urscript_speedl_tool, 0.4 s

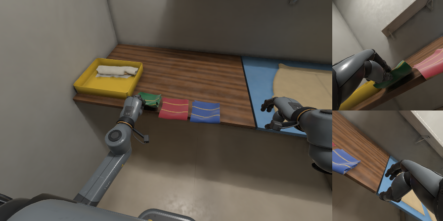R 365 429 323, 5 97 24, 19 -25 95, 50, tips 17 13 124, 27 80 125, 6 80 125, -13 40 67. L -107 496 451, 15 63 76, -9 77 -63, 0, tips 17 -36 125, 24 -52 125, 6 -52 126, -14 -42 57. Base. Head 11 50. Camera 548, 0 77 64, 100 0 0

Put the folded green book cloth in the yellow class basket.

speedl(in_tool([0.000, 0.000, 0.000, 0.00, 0.00, 0.00]), a=5) # right
rq_move(121) # right
set_thumb([0.000, 0.000, 0.000]) # right
set_index([0.000, 0.000, 0.000]) # right
set_middle([0.000, 0.000, 0.000]) # right
set_ring([0.000, 0.000, 0.000]) # right
speedl(in_tool([0.006, -0.067, -0.019, -0.31, 0.00, 0.01]), a=5) # left
rq_move(255) # left
set_thumb([0.000, 0.000, 0.000]) # left
set_index([0.000, 0.000, 0.000]) # left
set_middle([0.000, 0.000, 0.000]) # left
set_ring([0.000, 0.000, 0.000]) # left
set_base([0.000, 0.000, 0.000])
set_head([0.00, 0.00])
